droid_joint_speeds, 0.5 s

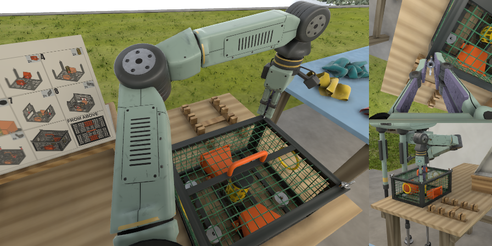R joints 10 112 82 87 68 99 55, 517 -446 198, 0 0 -100, -42 91 0, 14. Torso joints 617. Base. Head -24 44. Camera 231 -34 550, 66 -29 -69, -41 -91 0

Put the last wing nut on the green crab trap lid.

[0.00, -0.02, 0.00, 0.01, 0.02, -0.01, 0.09, 1.00, 0.000, 0.000, 0.000, 0.000, 0.00, 0.00]
